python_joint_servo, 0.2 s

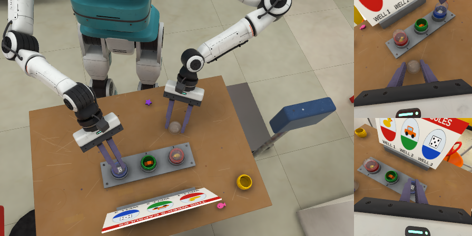R joints 58 2 -57 71 -142 67 16, 629 92 80, 49 39 -78, 62 -78 0, 13. L joints 80 72 -109 127 -143 51 65, 455 268 25, 54 -11 -84, -20 -98 0, 49. Torso joints 373. Base. Camera 835 212 925, -42 6 -91, -5 99 9
right.servo_j([1.015, 0.036, -1.002, 1.231, -2.474, 1.170, 0.277])
right.gripper.move(0.013)
left.servo_j([1.391, 1.248, -1.900, 2.224, -2.492, 0.890, 1.129])
left.gripper.move(0.049)
torso.move(0.373)
base.move(0.000, 0.000, 0.000)

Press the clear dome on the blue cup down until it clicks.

right.servo_j([1.005, 0.024, -1.014, 1.177, -2.465, 1.161, 0.259])
left.servo_j([1.394, 1.245, -1.899, 2.216, -2.482, 0.888, 1.123])
left.gripper.move(0.046)
torso.move(0.372)
